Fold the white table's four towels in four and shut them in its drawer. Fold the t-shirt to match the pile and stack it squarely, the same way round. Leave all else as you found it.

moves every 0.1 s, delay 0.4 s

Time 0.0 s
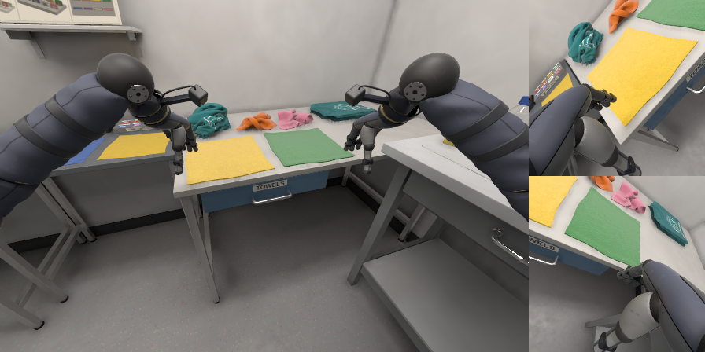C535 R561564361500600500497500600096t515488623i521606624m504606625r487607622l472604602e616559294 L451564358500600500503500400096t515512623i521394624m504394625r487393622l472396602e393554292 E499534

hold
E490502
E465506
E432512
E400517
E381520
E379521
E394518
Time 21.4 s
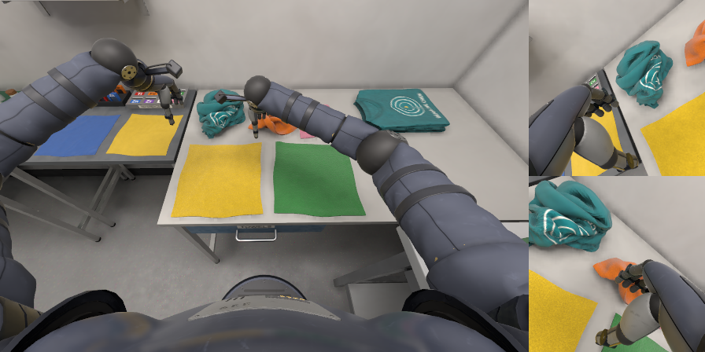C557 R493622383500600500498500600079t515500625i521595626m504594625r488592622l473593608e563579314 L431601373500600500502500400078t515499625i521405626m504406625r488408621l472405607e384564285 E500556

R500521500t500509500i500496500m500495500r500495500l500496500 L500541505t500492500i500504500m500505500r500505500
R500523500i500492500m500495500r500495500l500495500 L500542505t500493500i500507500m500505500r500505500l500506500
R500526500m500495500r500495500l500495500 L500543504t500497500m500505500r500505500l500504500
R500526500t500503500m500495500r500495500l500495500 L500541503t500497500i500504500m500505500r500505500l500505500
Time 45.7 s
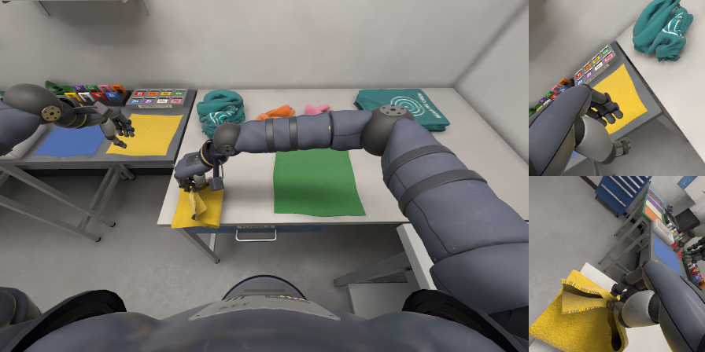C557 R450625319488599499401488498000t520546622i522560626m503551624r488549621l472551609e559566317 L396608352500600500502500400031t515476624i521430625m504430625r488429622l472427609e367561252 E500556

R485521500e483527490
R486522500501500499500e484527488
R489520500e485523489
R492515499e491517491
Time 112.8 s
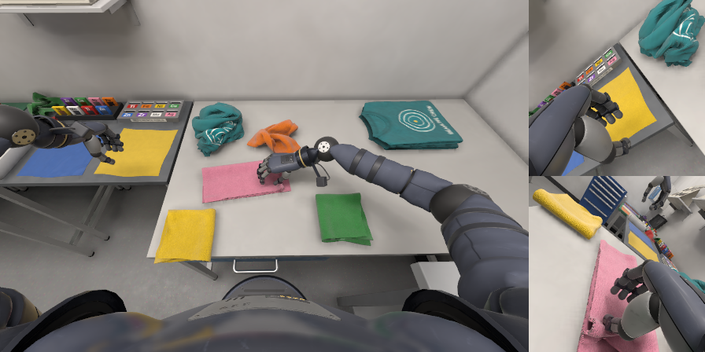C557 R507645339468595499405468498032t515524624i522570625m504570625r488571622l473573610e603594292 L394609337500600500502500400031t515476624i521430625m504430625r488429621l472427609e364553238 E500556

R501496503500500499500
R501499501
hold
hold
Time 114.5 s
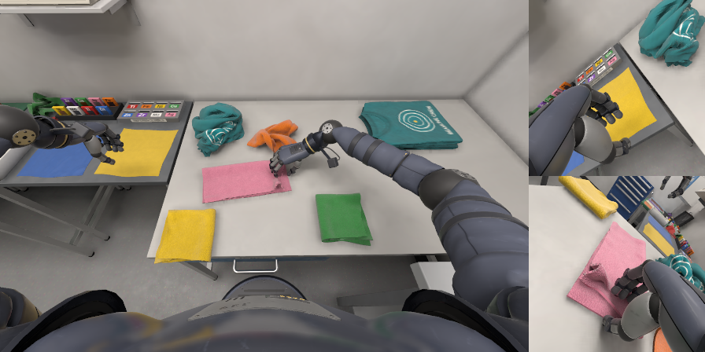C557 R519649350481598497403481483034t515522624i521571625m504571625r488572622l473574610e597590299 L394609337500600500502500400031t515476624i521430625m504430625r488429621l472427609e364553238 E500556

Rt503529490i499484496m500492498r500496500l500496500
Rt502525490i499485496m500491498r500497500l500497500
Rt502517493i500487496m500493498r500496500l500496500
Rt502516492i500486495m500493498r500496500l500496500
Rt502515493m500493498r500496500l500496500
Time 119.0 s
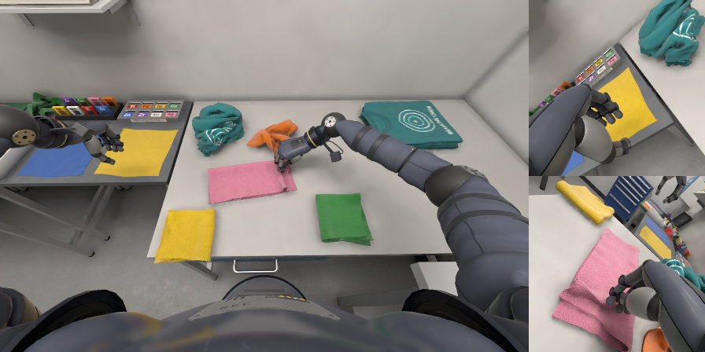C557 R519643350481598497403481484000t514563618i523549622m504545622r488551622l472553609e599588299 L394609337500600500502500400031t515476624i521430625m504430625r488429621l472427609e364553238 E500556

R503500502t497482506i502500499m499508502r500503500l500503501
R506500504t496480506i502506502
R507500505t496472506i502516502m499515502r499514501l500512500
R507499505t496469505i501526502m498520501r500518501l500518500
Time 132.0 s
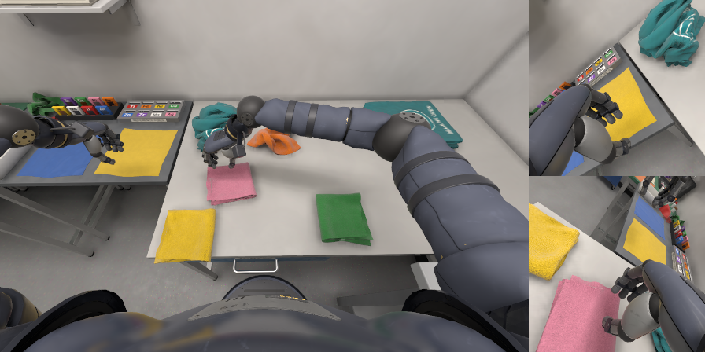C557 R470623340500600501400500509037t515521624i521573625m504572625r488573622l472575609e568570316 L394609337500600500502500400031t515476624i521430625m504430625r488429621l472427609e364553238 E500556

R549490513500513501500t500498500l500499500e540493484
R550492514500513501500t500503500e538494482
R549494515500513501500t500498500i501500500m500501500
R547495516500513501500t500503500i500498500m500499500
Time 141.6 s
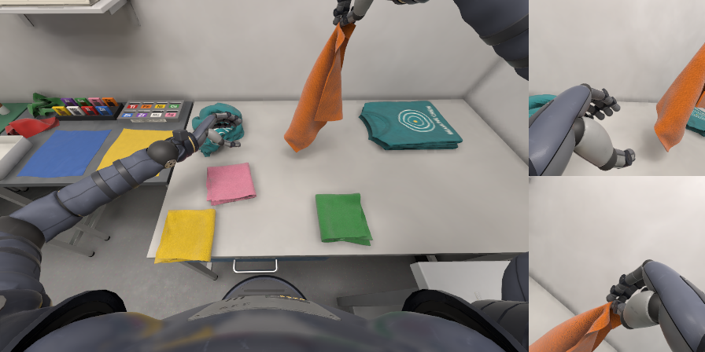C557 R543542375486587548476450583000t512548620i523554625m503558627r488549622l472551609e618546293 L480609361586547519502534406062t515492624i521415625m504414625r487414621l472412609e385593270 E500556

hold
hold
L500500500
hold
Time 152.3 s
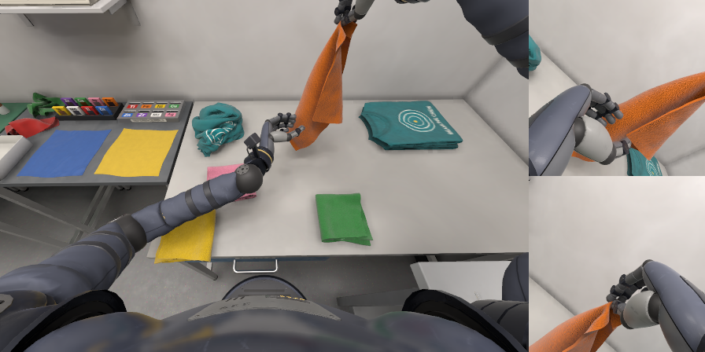C557 R543541375486587548476450583000t512548620i523554625m503558627r488549622l472551609e619546293 L524597357589499545545500411030t515476624i521430625m504430625r488429621l472427609e422615281 E500556

L510499506499494501500e519503504
L510499506499494501500e520503504
L510499506500494501500e520502504
L510499506500494501500
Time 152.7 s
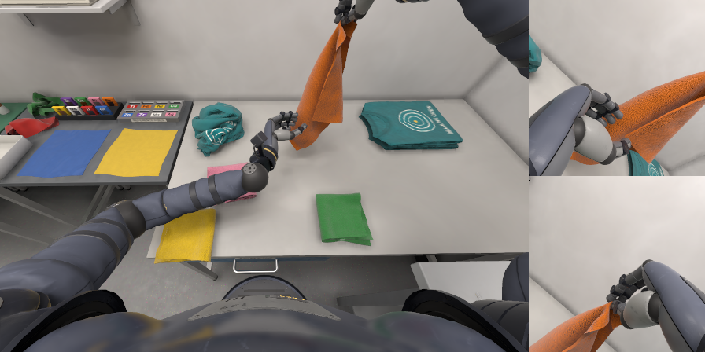C557 R543541375486587548476450583000t512548620i523554625m503558627r488549622l472551609e619545293 L526596359587501549549501413030t515476624i521430625m504430625r488429621l472427609e422610288 E500556

L510499505499494501500
L510499505499493501500
L511500506500493500500
L511500506500494500500
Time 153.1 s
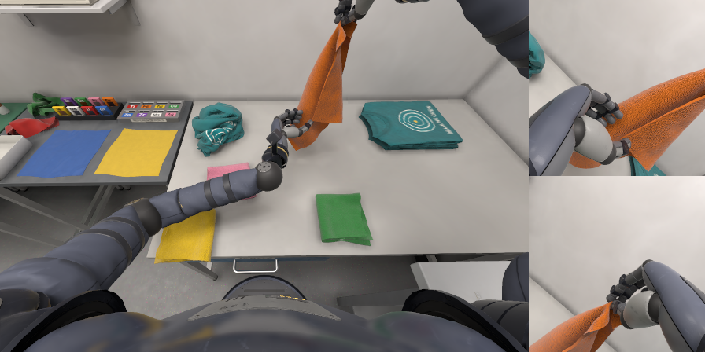C557 R543541375486587548476450583000t512548620i523554625m503558627r488549622l472551609e619546293 L530596362582502557557501418030t515476624i521430625m504430625r488429621l472427609e431611290 E500556

L511500504500495500500
L512500502500495500500
L515500501e519498502
L517500500e516496503
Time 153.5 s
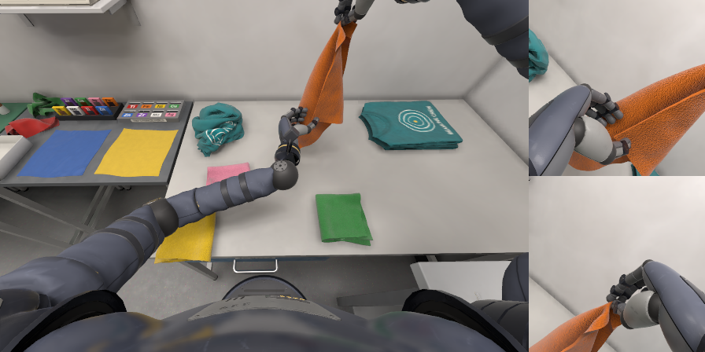C557 R543541375486587548476450583000t512548620i523554625m503558627r488549622l472551609e619546293 L535596365576503565565500424030t515476624i521430625m504430625r488429621l472427609e440612291 E500556

L514500499e513497502
L510499499
L505499500
hold
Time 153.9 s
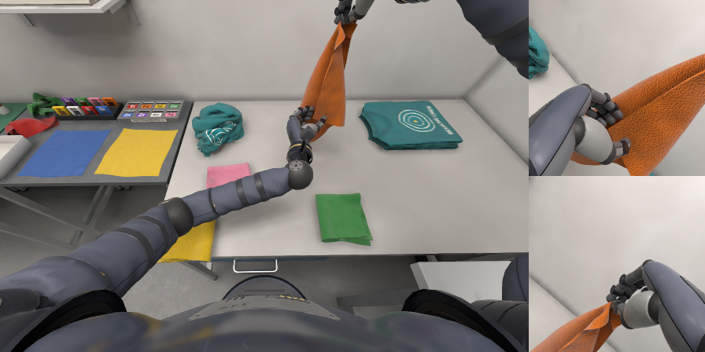C557 R543541375486587548476450583000t512548620i523554625m503558627r488549622l472551609e619546293 L541596366573503569569501427030t515476624i521430625m504430625r488429621l472427609e449612291 E500556

hold
hold
hold
hold
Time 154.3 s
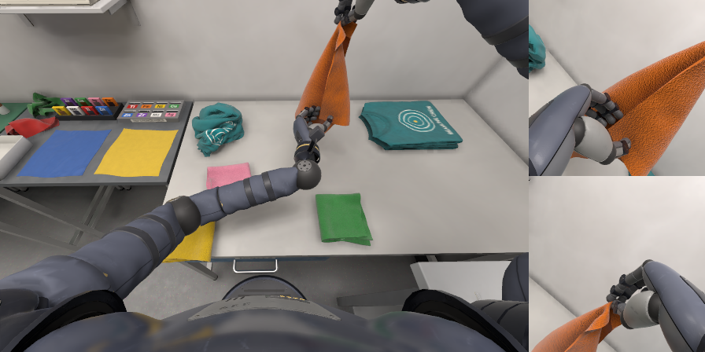C557 R543541375486587548476450583000t512548620i523554625m503558627r488549622l472551609e619546293 L544596366573503569569501427030t515476624i521430625m504430625r488429621l472427609e453611292 E500556

hold
hold
hold
hold
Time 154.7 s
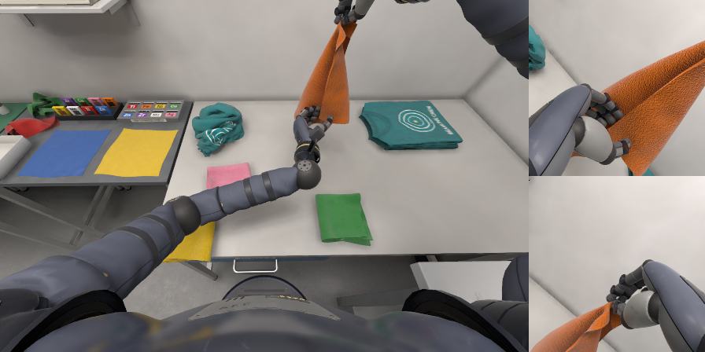C557 R543541375486587548476450583000t512548620i523554625m503558627r488549622l472551609e619546293 L544596366573503569569501427030t515476624i521430625m504430625r488429621l472427609e453611292 E500556

hold
hold
hold
hold
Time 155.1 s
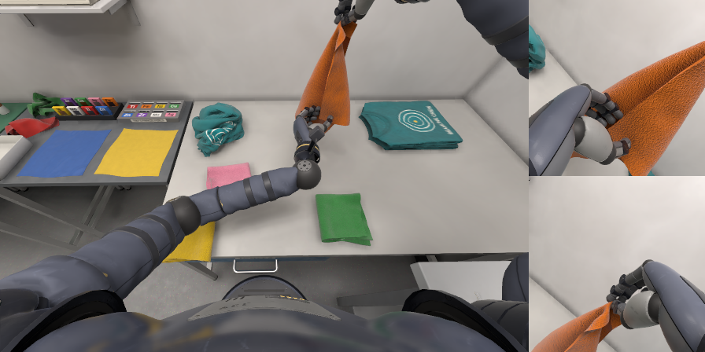C557 R543541375486587548476450583000t512548620i523554625m503558627r488549622l472551609e619546293 L544596366573503569569501427030t515476624i521430625m504430625r488429621l472427609e453611292 E500556

hold
hold
hold
hold
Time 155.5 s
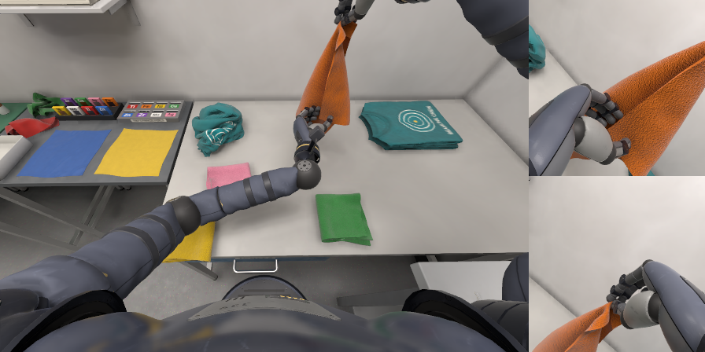C557 R543541375486587548476450583000t512548620i523554625m503558627r488549622l472551609e619546293 L544596366573503569569501427030t515476624i521430625m504430625r488429621l472427609e453611292 E500556

hold
L499500501500502500500t500501500i500499500m500499500r500499500
L498500502500505500500t500503500i500497500m500497500r500498500l500498500
L497500503500507500500
L497500503500508500500t500504500i500497500m500497500r500497500l500497500
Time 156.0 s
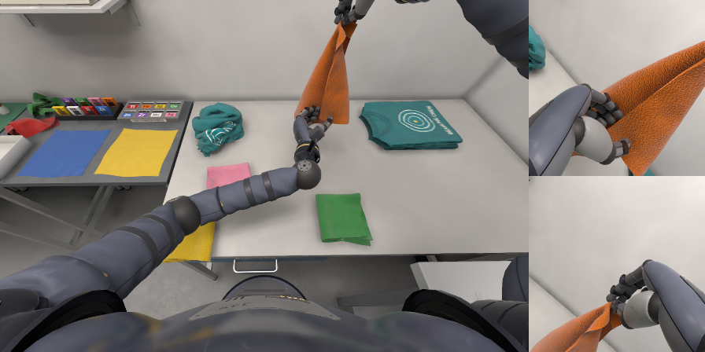C557 R543541375486587548476450583000t512548620i523554625m503558627r488549622l472551609e619546293 L544596366573503569569501427030t515476624i521430625m504430625r488429621l472427609e453611292 E500556

L498500503500509500500i500498500
L498500503500509500500t500501500e486499501
L499499502500509500500
L500500502500509500500r500502500l501502500e490501499
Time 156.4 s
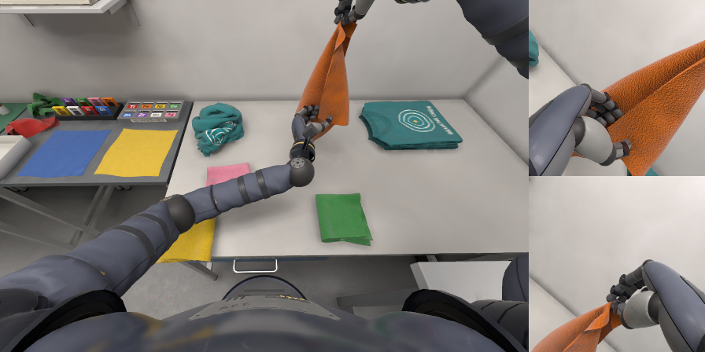C557 R543541375486587548476450583000t512548620i523554625m503558627r488549622l472551609e619546293 L544596367578503563563501422036t515478624i521428625m504428625r488428621l472425609e450611292 E500556

L501500502500509500500i500501500r500501500l501500500
L502500502500509500500e493500499
L502499502500507500500l500499500
L501500501500505500500e498502498
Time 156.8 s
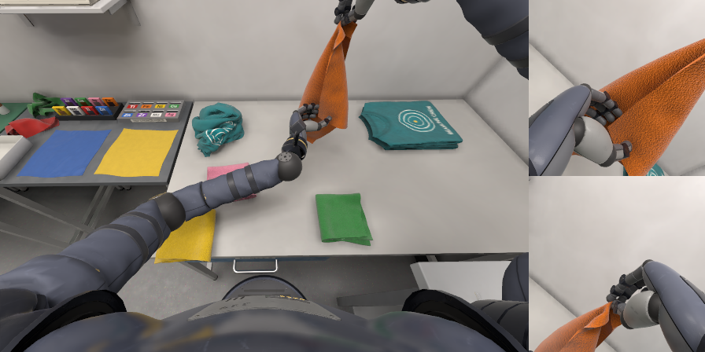C557 R543541375486587548476450583000t512548620i523554625m503558627r488549622l472551609e619546293 L544596368586503551551500414039t515480624i521426625m504426625r487426621l472424609e444610293 E500556

hold
hold
L500500499
hold
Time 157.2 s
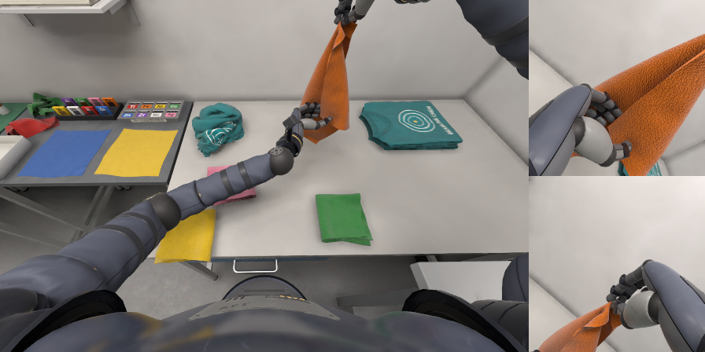C557 R543542375486587548476450583000t512548620i523554625m503558627r488549622l472551609e619546293 L545596368591503541541500409038t515480624i521427625m504426625r488427621l473424609e441610293 E500556

hold
hold
hold
hold
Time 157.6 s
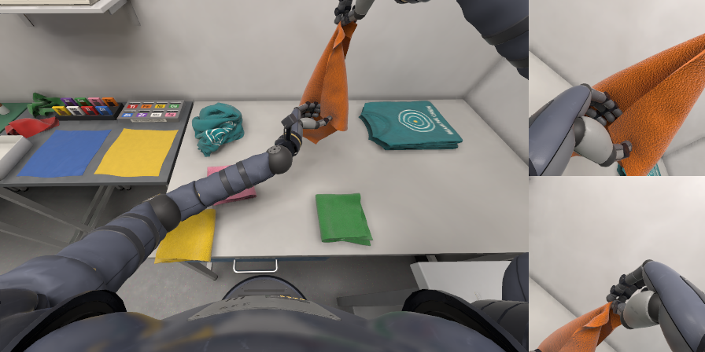C557 R543541375486587548476450583000t512548620i523554625m503558627r488549622l472551609e619546293 L545596368592503540540500408038t515480624i521427625m504426625r488427621l473424609e441610293 E500556

hold
hold
hold
hold
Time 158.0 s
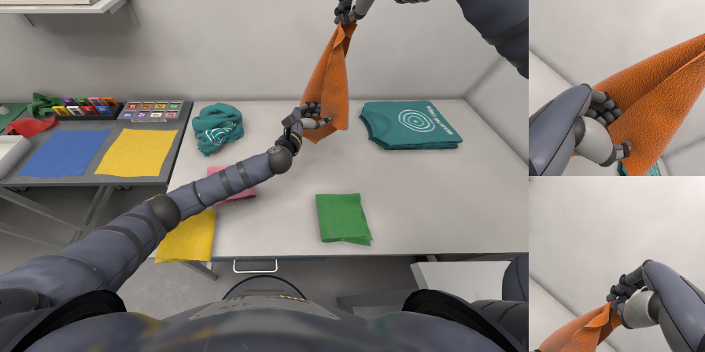C557 R543541375486587548476450583000t512548620i523554625m503558627r488549622l472551609e619546293 L545596368592503540540500408038t515480624i521427625m504426625r488427621l473424609e441610292 E500556

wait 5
L501500500t500498500i500502500m500502500r500502500l500502500
L502500500t500493500i500503500r500505500l500505500
L502500501t502477494i500511497m500506498l500505500
Lt504462486i500520495m501511497r500504500l500505500
L501500500t505462482i499521493m501513496r500504500l500505500
L501500500t503476488i499516495m500511497r500505500l500505500
L502500501t502480489i499516494m500508498r500506500l500506500
Lt503480489i500517494m500506499r500505500l500505500
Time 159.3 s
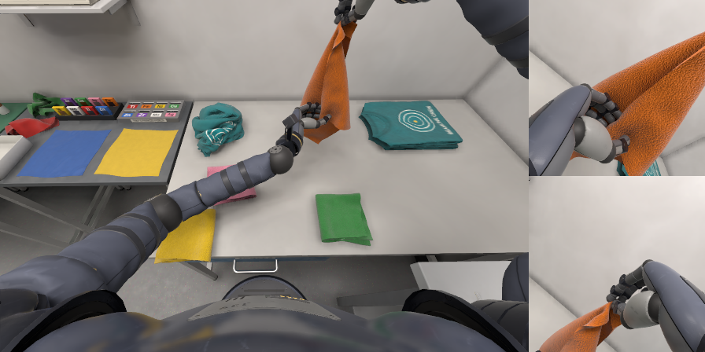C557 R543541375486587548476450583000t512548620i523554625m503558627r488549622l472551609e619546293 L545596369592503540540500408019t516466622i521434624m504430624r488431621l473429609e442610293 E500556

Lt503481491i500517495r500505500l500505500
Ri496477489 Lt503480490i500518494m500506499r500504500l500504500
Li499519494m500506499r500504500l500504500
Lt502478487i499521492m500508498r500503500l500503500
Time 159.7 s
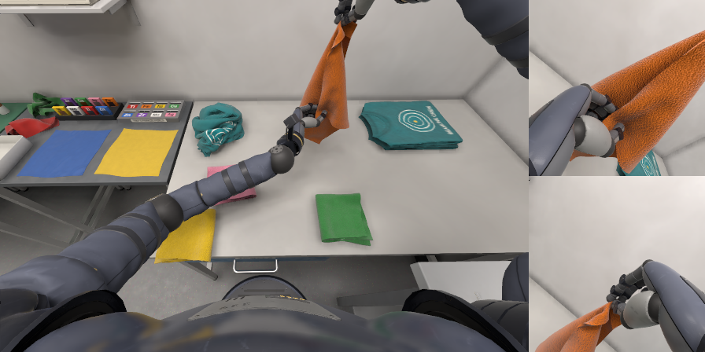C557 R543541375486587548476450583000t512548620i523554625m503558627r488549622l472551609e619546293 L546596369592503540540500408000t517453618i520439623m504441622r488437622l472435609e442610293 E500556

Rt509532480i497477488l500499500 Lt502476486i498522491m500508497r500503500l500503500
Rm502484492 Lt503474485i498523491m500508497r500503500l500503500
Lt503473484i499524490m501508496
hold
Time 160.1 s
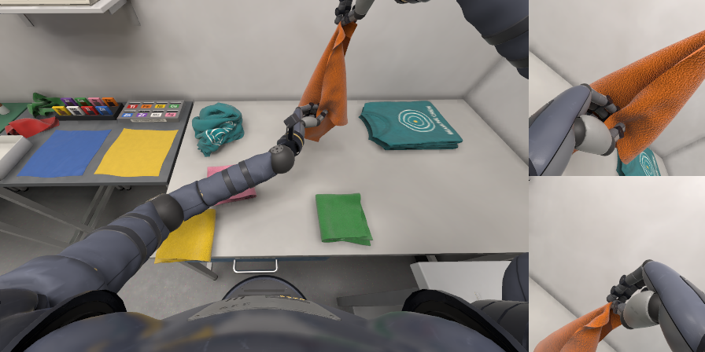C557 R543541375486587548476450583000t511548621i522554625m503558627r488549622l472551609e619546293 L546596369592503540540500408000t518454619i521439625m504443623r488442622l472441609e443610293 E500556

Lt506472483i503525489m501509496r500502500l500501500
hold
Li499526489l500501500
Lt503472483m501509496
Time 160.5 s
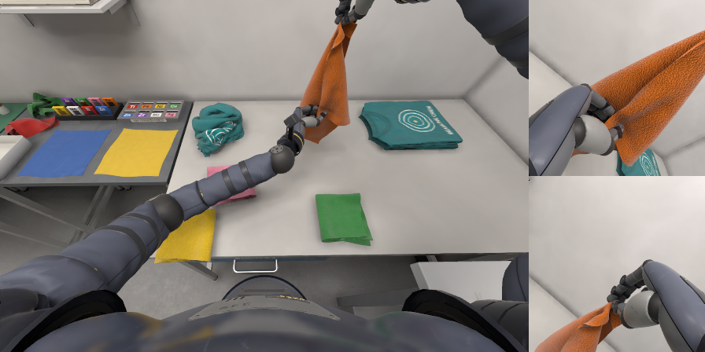C557 R543541375486587548476450583000t512548621i522554625m505558627r488549622l472550609e619546293 L546596369592503540540500408000t516453620i518439625m504444624r488445622l472444609e442610293 E500556

Lr500501500l500501500
Lt502471482i497526489m501509496l500501500
hold
Lt502470482r500501500l501501500
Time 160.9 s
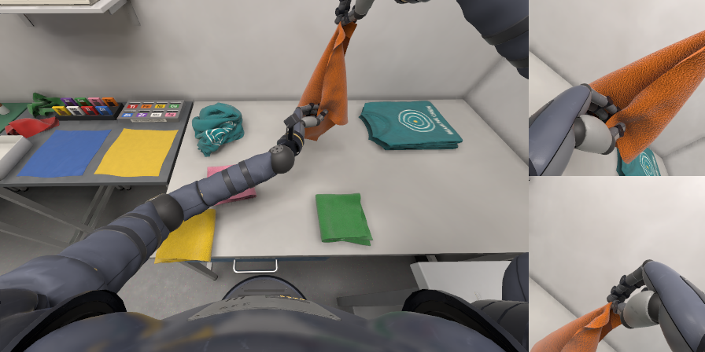C557 R543541375486587548476450583000t512548621i522554625m505559627r488549622l472550609e619546293 L546596369592503540540500408000t518453620i522440625m504445623r488447622l472445609e442610293 E500556

Li499527488
Lt503470481i499527488m500509496l500501500
Li499528488r500501500l500501500
Lt504470481
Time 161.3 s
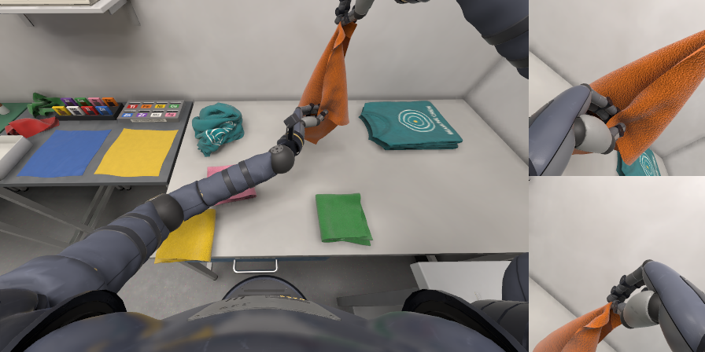C557 R543541375486587548476450583000t512548621i522554625m505559627r488549622l472550609e619546293 L546596369592503540540500408000t518453620i521440626m505446624r488448622l472446609e442610293 E500556

Lm501510495l500501500
Lt503469480i498528487r500501500
Ll500501500
hold
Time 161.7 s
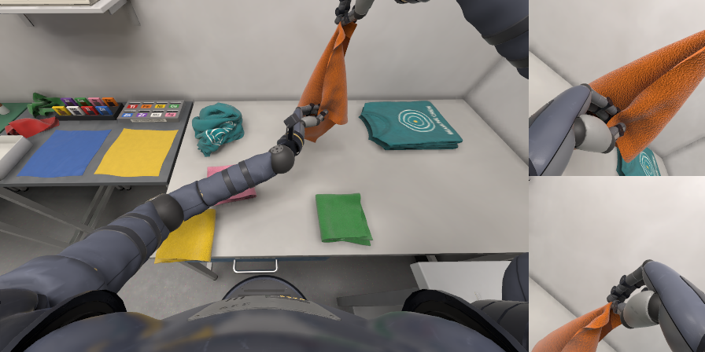C557 R543541375486587548476450583000t512548621i522554625m505559627r488549622l472550609e619546293 L546596369592503540540500408000t518453621i521439626m504446624r488449622l472447609e442610293 E500556

hold
hold
hold
hold
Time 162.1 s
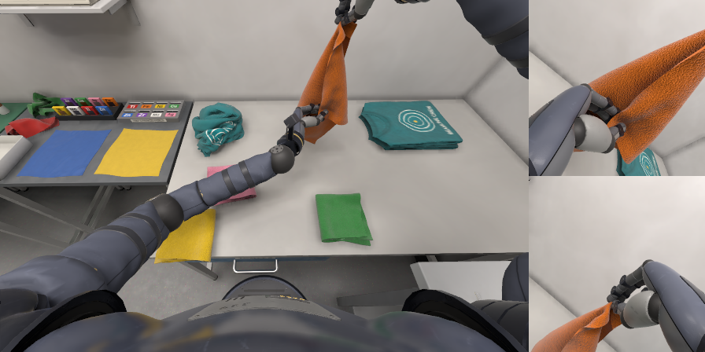C557 R543541375486587548476450583000t512548621i522554625m505559627r488549622l472550609e619546293 L546596369592503540540500408000t518453621i521440626m505447624r488450622l472448609e442610293 E500556

hold
hold
hold
hold
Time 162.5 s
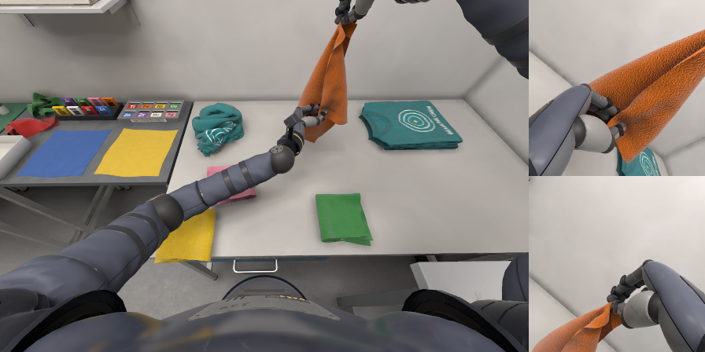C557 R543541375486587548476450583000t512548621i522554625m505559627r488549622l472550609e619546293 L546596369592503540540500408000t518453621i521440626m505447624r488450622l472448609e442610293 E500556

hold
hold
hold
hold
hold
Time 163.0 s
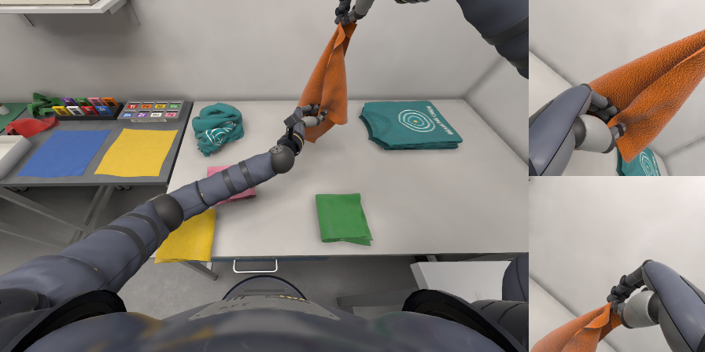C557 R543541375486587548476450583000t512548621i522554625m505559627r488549622l472550609e619546293 L546596369592503540540500408000t518453621i521440626m505447624r488450622l472448609e442610293 E500556

R501499498 L497499498500502502500
R504499497499500500500 L493497497499504505500
R506499495 L488496496498505508500
R507499494499500500500 L485495495498506509500
R507500494 L485495494498506510500
R507500493499500500500 L486494494498506511500
R508500493498500499500 L487494494498507511500e474468515
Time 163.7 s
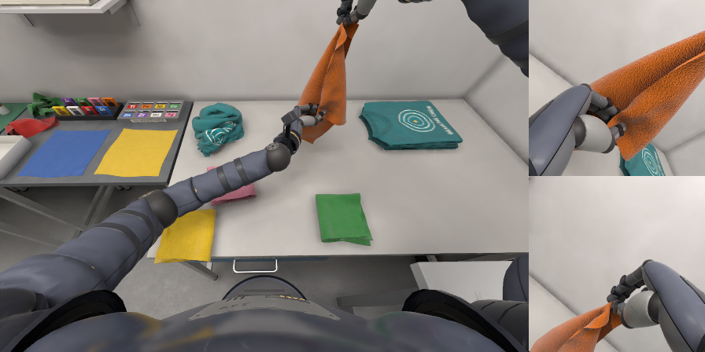C557 R545541374486587547476451584000t512548621i522554625m505559627r488549622l472550609e620546292 L543595368593510535535501407000t518453621i521440626m505447624r488450622l472448609e436606296 E500556

R509499493 L486494494498507511500e476467513
R509500493498500499500 L486493494499505511500e479468511
R509501492497500499500 L487492494500504511500t503468480e482469509
R509502492497499500500 L488492495500505511500e484468508
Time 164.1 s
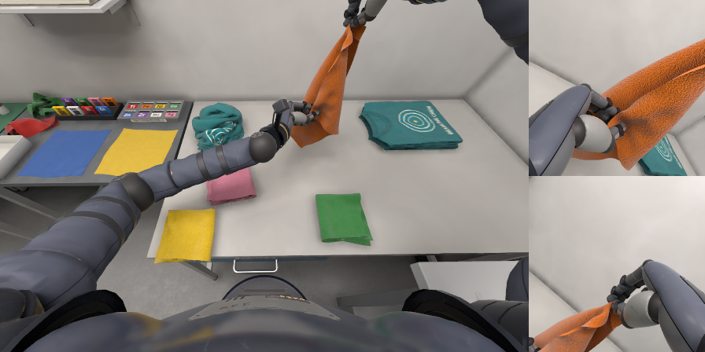C557 R548541371486588546475452584000t512548621i522554625m505559627r488549622l472550609e622546290 L538594365593524528528503404000t518453621i521440626m505447624r488450622l472448609e428599300 E500556

R509503492497499500500 L488491495500505512500
R510505492497500499500 L488491494501504512500i499529487
R509505492497500499500 L488490494501504512500
R509506491497499499500 L489490494500505512500
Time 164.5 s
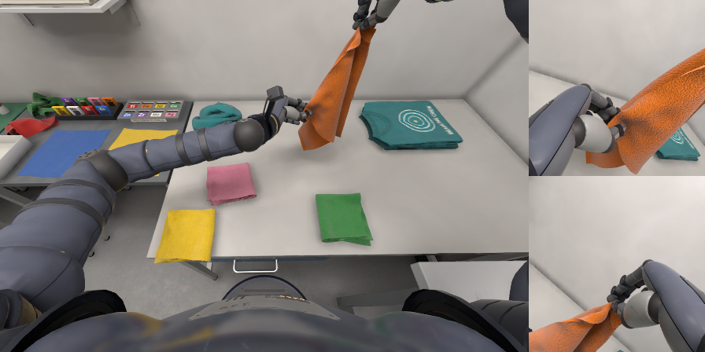C557 R552542368488589543475455586000t512548621i522554625m505559627r488549622l472550609e624545287 L532592362590539520520506402000t518453621i521440626m505447624r488450622l472448609e419585304 E500556

R509507491497499499500 L489489495500504512500i499529487m500510495
R509508491497500499500 L490489494500504511500e493467502
R509508491497500499500 L490489494500504511500
R508508491 L491489494500505512500t503467479m499511494r500501500l500501500
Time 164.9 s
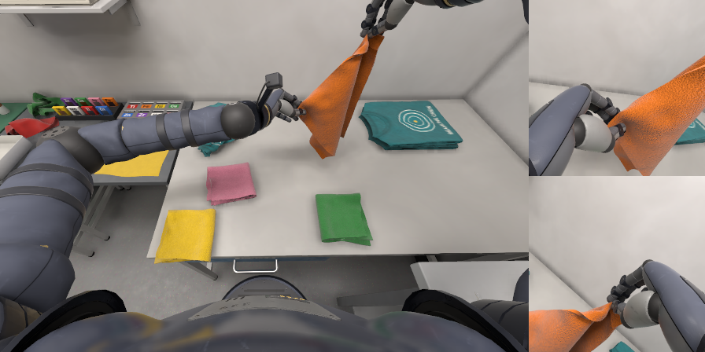C557 R556544365488591539474459587000t512548621i522554625m505559627r488549622l472550609e627546283 L526588359583554515512509401000t518453621i520440626m505447624r488450622l472448609e413572307 E500556

R508508491498500499500 L492490494500505512500
R507508491497499499500 L493489493501504512500
R507508491496499499500 L494489493502503512500i498529487
R506509491497499499500 L495489493502502512500
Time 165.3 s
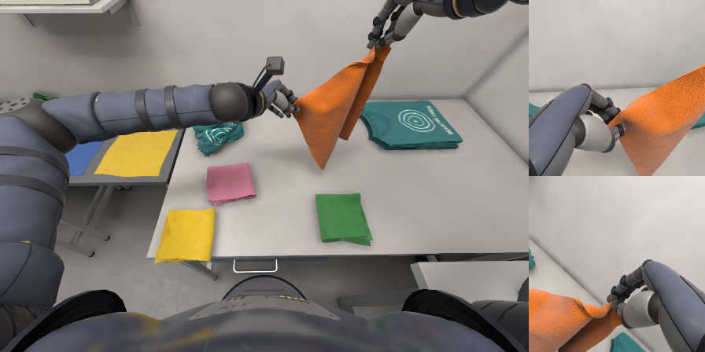C557 R560548361489593535473463589000t512548621i522554625m505559627r488549622l472550609e630547279 L522584357573568510504510401000t518454621i521440626m505447625r488450622l472448609e409558307 E500556

R506510491497499499500 L495490492502502512500
R506510491497499499500 L496489492503502512500i498530487
R506511490497500500500 L496489492503502511500e507477499
R505512490497500500500 L496489492502502511500e507476498
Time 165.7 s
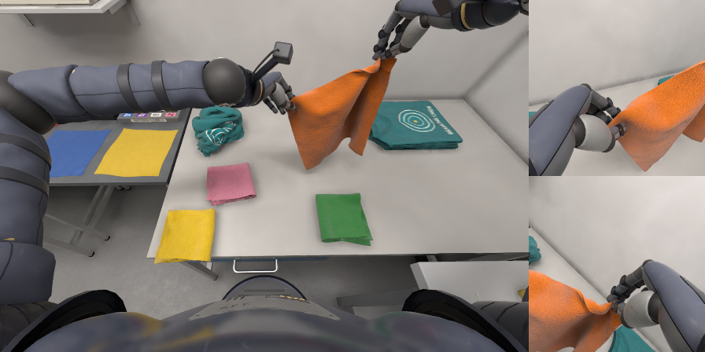C557 R563551356490595531471468590000t512548621i522554625m505559627r488549622l472550609e632548275 L518580354560580508497512401000t518454622i521440627m502449624r488451622l472449609e409547307 E500556

R505513491497499499500 L496488492503502512500t503466478i498530486r500501500l500501500
R504514491497499499500 L497488491503502512500
R504514490497499499500 L498489491502502512500
R504515490497499499500 L498489491502502512500
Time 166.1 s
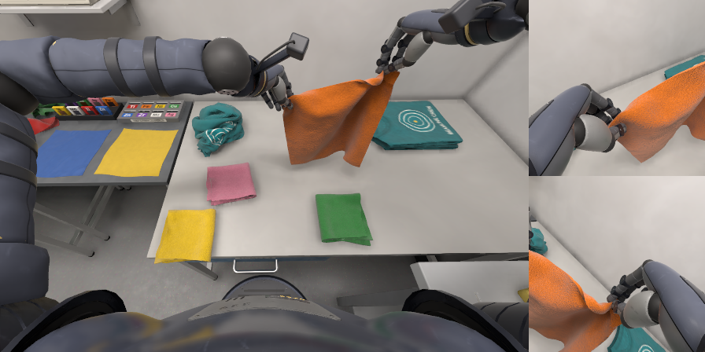C557 R566557352491596526470472591000t512548621i522554625m505559627r488549622l472550609e635549269 L515575350543590510491515402000t518454622i521440627m503450624r488451622l472449609e412535307 E500556

R504514491497499499500 L499489492503502511500
R503512493 L499490493503502509500
R502508495498500499500 L499494495501501507500
R500504497 L500497498
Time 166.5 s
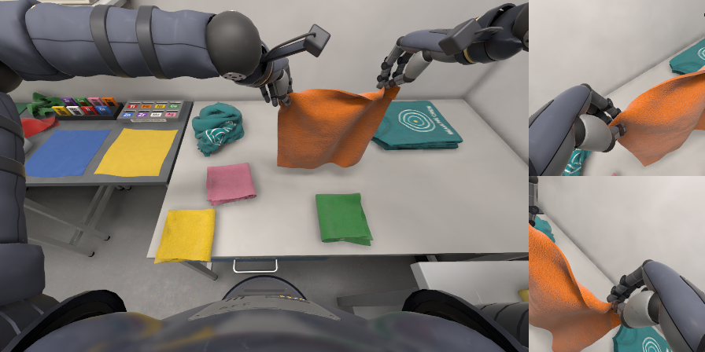C557 R568563348492597523468476592000t512548621i522554625m505559627r488549622l472550609e636550266 L514571346529595512486516402000t518454622i521440627m503450624r488452622l472450609e415528306 E500556

hold
hold
hold
hold
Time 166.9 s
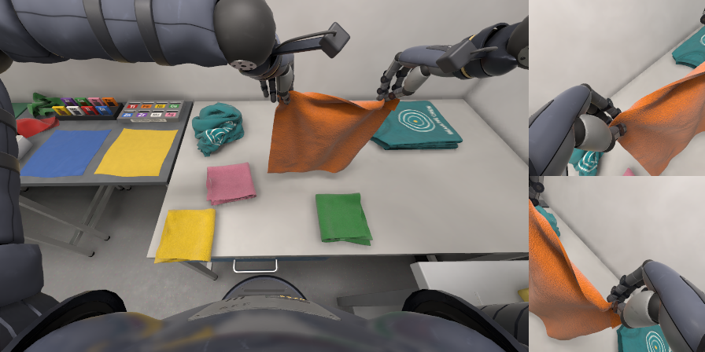C557 R569567345493598519468479592000t512548621i522554625m505559627r488549622l472550609e638551263 L513568344517598514482517403000t518454622i521440627m503450624r488452622l472450609e419522306 E500556

hold
hold
L499500500
hold
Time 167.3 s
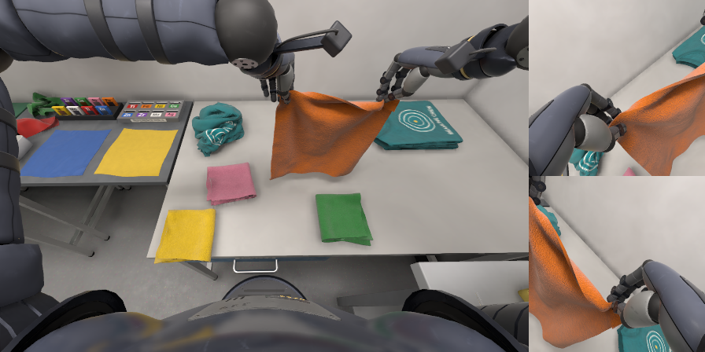C557 R569567345493598519468480592000t512548621i522554625m505559627r488549622l472550609e638551263 L513568344517598514482517403000t518454622i521440627m503450624r488452622l472450609e419522306 E500556

hold
hold
hold
hold
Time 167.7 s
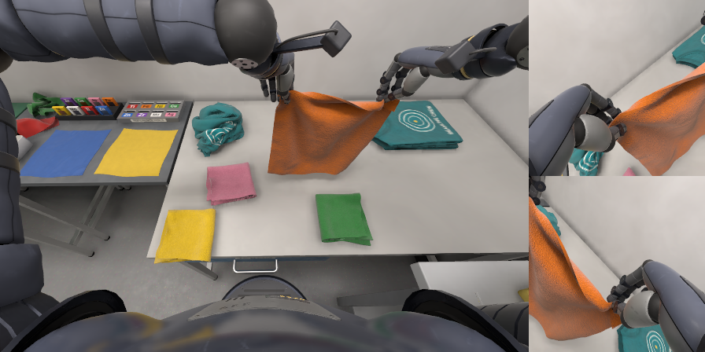C557 R569567345493598519468480592000t512548621i522554625m505559627r488549622l472550609e638551263 L513568344517598514482517403000t518454622i521440627m503450624r488452622l472450609e419522306 E500556

hold
hold
hold
hold
